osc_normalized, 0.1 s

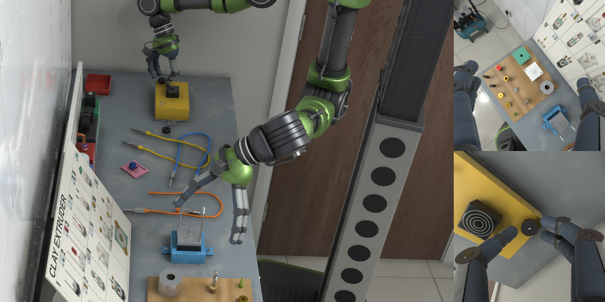R 568 -223 73, 4 -3 -100, 87 -48 5, 30, tips 0 -25 145, 12 23 147, -12 23 146. L 249 583 284, 23 51 -83, 91 -42 0, 126, tips 0 75 145, 12 -74 147, -12 -74 147. Base. Camera 91 1661 1281, 10 -79 -60, -97 -21 12

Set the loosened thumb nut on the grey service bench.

[0.003, -0.002, -0.001, 0.000, -0.004, -0.333, 0.52, 0.000, 0.000, 0.000, 0.000, 0.000, 0.000, 0.000, 0.000, 0.000, 0.000, 0.000, 0.000, 0.000, 0.000, 0.000, -1.00, 0.000, 0.000, 0.000, 0.000, 0.000, 0.000, 0.000, 0.000, 0.000, 0.000, 0.000, 0.000]
